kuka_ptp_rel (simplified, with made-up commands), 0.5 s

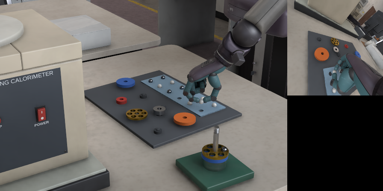R joints -80 67 -37 130 18 -9 78, 357 116 36, 0 0 -100, 83 -55 0, 3, tips 17 34 106, 19 58 108, 7 45 63, -10 41 57, -21 41 51. Torso joints 727. Base. Camera 1063 1104 631, -42 -80 -43, -88 47 -1

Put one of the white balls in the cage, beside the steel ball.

PTP_REL {A1 -4.60, A2 -8.29, A3 -6.79, A4 1.34, A5 -1.75, A6 7.89, A7 -3.05}
GRIP(0.0)
SET_index({index_x 0.2, index_y -1.3, index_z -0.3})
